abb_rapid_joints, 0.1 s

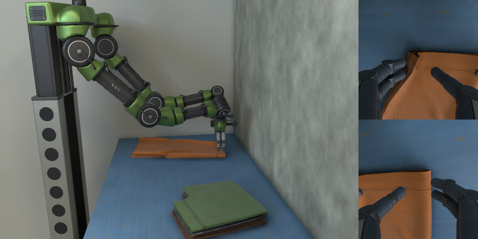R joints -21 37 59 41 -79 109, 651 81 861, 2 7 -100, -1 -100 -7, 42, tips 0 -30 145, 12 29 146, -12 29 146. L joints 9 32 68 45 -103 89, 653 225 860, 2 -7 -100, -2 -100 7, 42, tips 0 30 146, 12 -29 147, -12 -29 147. Torso joints 613. Base. Camera 528 -1546 1408, -5 97 -24, 100 4 -3
T_ROB_R: MoveAbsJ [-20.8,37.2,59.2,40.9,-79.0,109.3], vmax, fine, tool0;
T_ROB_R: g_MoveTo 41.8;
T_ROB_R: Set_thumb [0.0,-29.8,145.3];
T_ROB_R: Set_index [11.5,29.0,146.2];
T_ROB_R: Set_middle [-11.5,29.2,146.5];
T_ROB_L: MoveAbsJ [9.0,32.0,68.1,45.0,-103.4,89.1], vmax, fine, tool0;
T_ROB_L: g_MoveTo 41.6;
T_ROB_L: Set_thumb [0.0,30.0,145.6];
T_ROB_L: Set_index [11.5,-28.7,146.8];
T_ROB_L: Set_middle [-11.5,-28.9,146.6];
Set_torso [612.9];
Set_base [0.0,0.0,0.0];

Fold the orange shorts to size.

T_ROB_R: MoveAbsJ [-20.7,37.9,54.4,41.5,-76.3,106.8], vmax, fine, tool0;
T_ROB_R: g_MoveTo 41.7;
T_ROB_R: Set_thumb [0.0,-30.3,145.3];
T_ROB_R: Set_index [11.5,28.5,146.2];
T_ROB_R: Set_middle [-11.5,29.3,147.2];
T_ROB_L: MoveAbsJ [8.9,32.5,64.0,44.0,-101.1,86.8], vmax, fine, tool0;
T_ROB_L: Set_thumb [0.0,29.5,145.7];
T_ROB_L: Set_index [11.5,-28.9,146.8];
T_ROB_L: Set_middle [-11.5,-29.1,146.6];
Set_base [0.1,0.1,0.0];
